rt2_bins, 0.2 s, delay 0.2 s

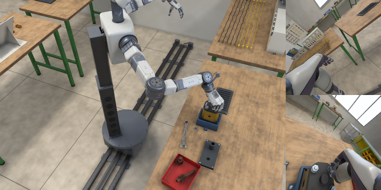R 475 -635 180, 3 -7 -100, 34 -94 8, 3, tips 13 34 124, 16 59 125, 6 45 63, -11 43 56, -22 41 51. L 646 425 217, 0 0 -100, -76 65 0, 96, tips 15 10 123, 21 -103 125, 4 -104 126, -13 -104 122, -29 -103 103. Base. Camera -216 -1457 1372, 19 66 -73, 95 -30 -3

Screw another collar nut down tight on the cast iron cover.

0 128 128 128 127 129 101 255 130 128 128 128 128 128 128 128 128 128 128 128 128 128 128 128 128 128 128 128 128 0 128 128 128 128 128 128 128 128 128 128 128 128 128 128 128 128 128 128
